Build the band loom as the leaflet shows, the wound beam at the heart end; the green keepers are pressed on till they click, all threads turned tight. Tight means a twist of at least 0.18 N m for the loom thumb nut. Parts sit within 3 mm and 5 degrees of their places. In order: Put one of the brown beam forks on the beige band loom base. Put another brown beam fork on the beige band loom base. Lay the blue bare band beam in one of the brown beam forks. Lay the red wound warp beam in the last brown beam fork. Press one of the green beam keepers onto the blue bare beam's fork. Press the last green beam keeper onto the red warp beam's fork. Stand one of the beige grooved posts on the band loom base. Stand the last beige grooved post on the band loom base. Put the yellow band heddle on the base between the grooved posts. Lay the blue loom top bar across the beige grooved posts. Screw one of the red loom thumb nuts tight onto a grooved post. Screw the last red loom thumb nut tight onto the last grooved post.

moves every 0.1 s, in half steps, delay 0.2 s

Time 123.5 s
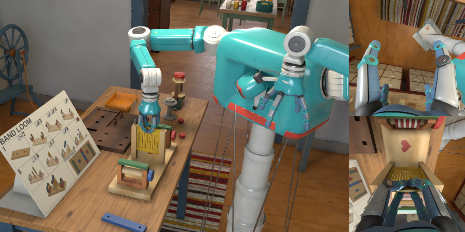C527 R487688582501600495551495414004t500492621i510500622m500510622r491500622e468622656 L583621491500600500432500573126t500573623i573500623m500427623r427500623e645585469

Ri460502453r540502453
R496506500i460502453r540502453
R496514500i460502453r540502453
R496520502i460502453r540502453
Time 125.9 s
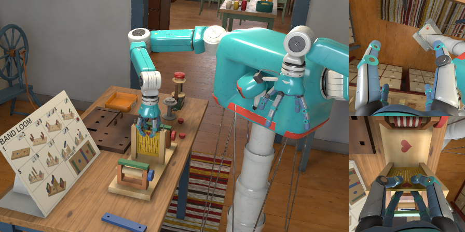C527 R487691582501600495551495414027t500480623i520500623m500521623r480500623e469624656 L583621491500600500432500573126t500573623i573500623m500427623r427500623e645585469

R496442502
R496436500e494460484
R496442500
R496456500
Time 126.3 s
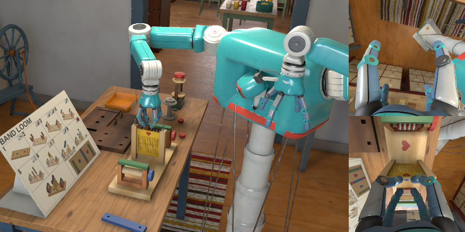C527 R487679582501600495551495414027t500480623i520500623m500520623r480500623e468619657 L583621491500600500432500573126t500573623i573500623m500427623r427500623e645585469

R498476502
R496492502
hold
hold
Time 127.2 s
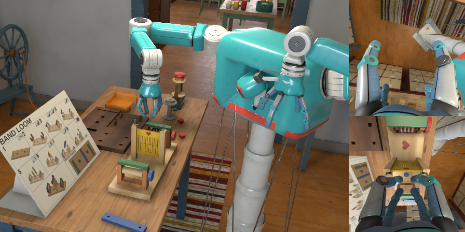C527 R487670582501600495551495414027t500480623i520500623m500520623r480500623e467613657 L582621491500600500432500573126t500573623i573500623m500427623r427500623e644585469

B552501515
B555501515
B551501512
B543502507
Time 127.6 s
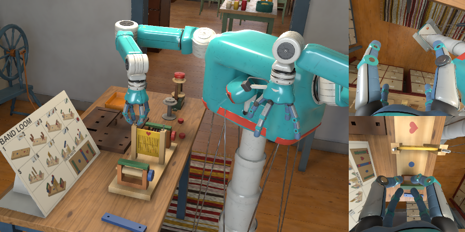C527 R473671565502600496553495415027t500480623i520500623m500520623r480500623e453613641 L571622476500600501430500571126t500573623i573500623m500427623r427500623e634585458

B531502504
B516502499
hold
hold
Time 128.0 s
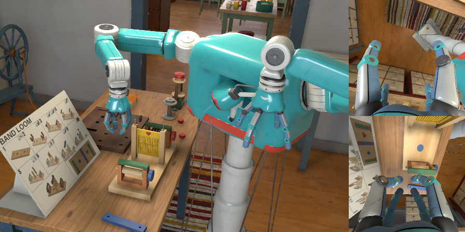C527 R461671548502600496556495417027t500480623i520500623m500520623r480500623e438613623 L562621464500600501427500568126t500573623i573500623m500427623r427500623e626585447

hold
hold
hold
hold
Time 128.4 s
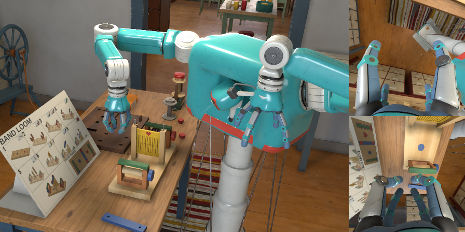C527 R461670549501600495556495417027t500480623i520500623m500520623r480500623e437613623 L561621464500600500428500569126t500573623i573500623m500427623r427500623e625585445

hold
hold
hold
B500500500 E499501
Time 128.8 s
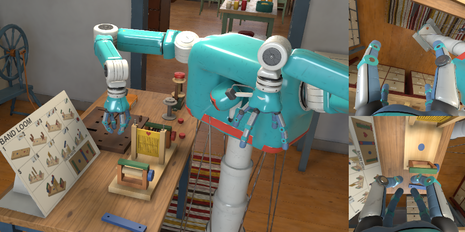C527 R460670550501600495555495417027t500480623i520500623m500520623r480500623e438613624 L561621464500600500428500569126t500573623i573500623m500427623r427500623e624585445

R500500504 E497509
E493521
L500500504 E491527
E493521
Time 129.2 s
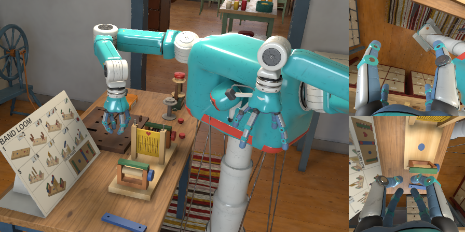C527 R460670549502600495555495417027t500480623i520500623m500520623r480500623e438613624 L561621464500600500428500569126t500573623i573500623m500427623r427500623e624585445

hold
hold
hold
hold
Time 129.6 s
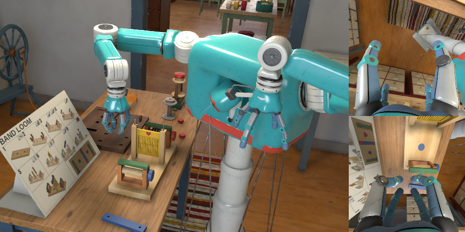C527 R460670549501600495555495417027t500480623i520500623m500520623r480500623e438613624 L561621464500600500428500569126t500573623i573500623m500427623r427500623e624585445

hold
hold
R502510492500492500500t500494500i506500500m500505499r494500500
R505520480500482500500t500486500i514500500m500514499r486500500
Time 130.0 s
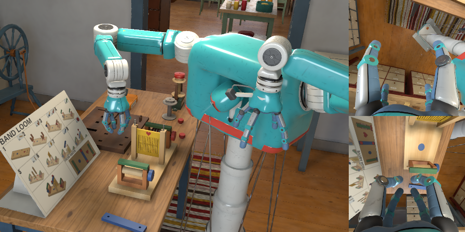C527 R460670549501600495555495417027t500480623i520500623m500520623r480500623e438613624 L561621464500600500428500569126t500573623i573500623m500427623r427500623e624585445

R505530466500474500500t500485501i516500501m500515500r484500501
R508536456502468502500t500489500i512500500
R510538452502464502500
R512538452500462502500m500503500
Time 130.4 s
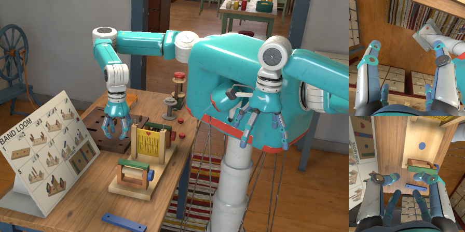C527 R461673546502600495562495422042t500471623i527500623m500527623r473500623e437616619 L561621464500600500428500569126t500573623i573500623m500427623r427500623e624585445

R512540452500462500500
R510540452502464500500
R510540452500464502500
R512540452500462502500
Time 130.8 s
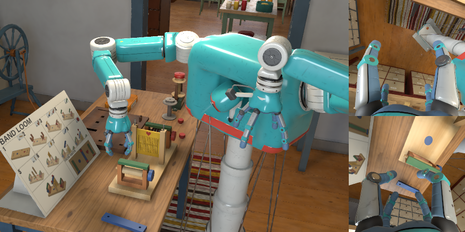C527 R464681535502600497581497442059t500464623i536500623m500536623r464500624e438622606 L561621464500600500428500569126t500573623i573500623m500427623r427500623e624585445

R512542452500462502500
R510544452500464502500
R510546452500464500500
R512546452500464502500
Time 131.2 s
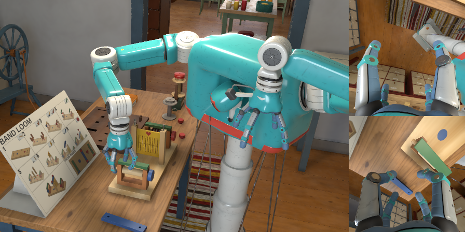C527 R466691523502600499596498471059t500464623i536500623m500536623r464500624e442627594 L561621464500600500428500569126t500573623i573500623m500427623r427500623e624585445

R512546452500464502500
R512546452500462502500
R510546452500462502500
R510546452500464502500
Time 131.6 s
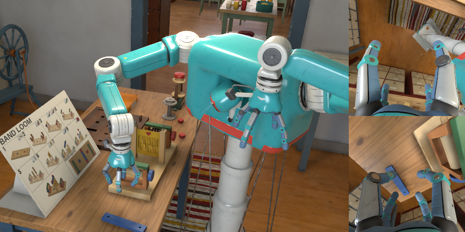C527 R469700513501600499600499494059t500464623i536500623m500536623r464500624e447633582 L561621464500600500428500569126t500573623i573500623m500427623r427500623e624585445

R512546454500464502500
R512542458498466502500
R507534472498476502500
R505526484500486500500
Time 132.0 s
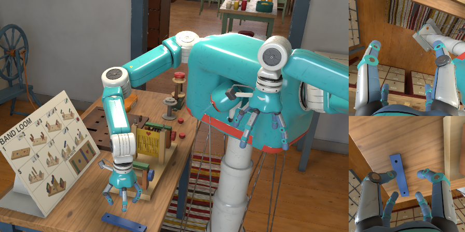C527 R471712500500600500597499526059t500464623i536500623m500536623r464500624e456638570 L561621464500600500428500569126t500573623i573500623m500427623r427500623e624585445

R502516494500492500500
R500506498
hold
R500500502
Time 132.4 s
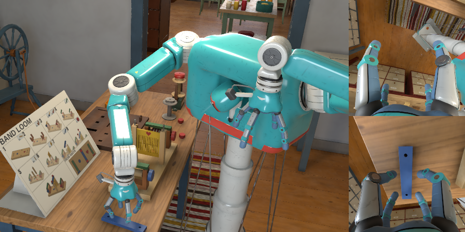C527 R473717495500600500592500538059t500464623i536500623m500536623r464500624e462641565 L561621464500600500428500569126t500573623i573500623m500427623r427500623e624585445

hold
hold
hold
hold
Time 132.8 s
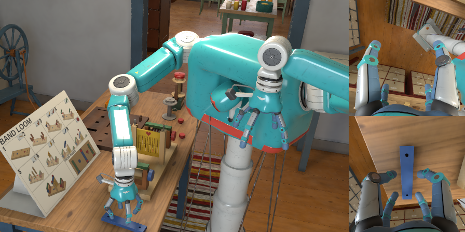C527 R473718495500600500592500539059t500464623i536500623m500536623r464500624e462641565 L561621464500600500428500569126t500573623i573500623m500427623r427500623e624585445

R502500506
R504498506
hold
R500500504
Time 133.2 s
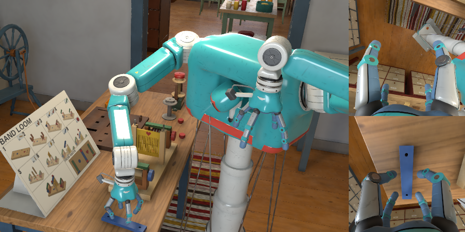C527 R473718495500600500592500539059t500464623i536500623m500536623r464500624e462641565 L561621464500600500428500569126t500573623i573500623m500427623r427500623e624585445

hold
hold
R500510502500498500500
R498522502
R498528502
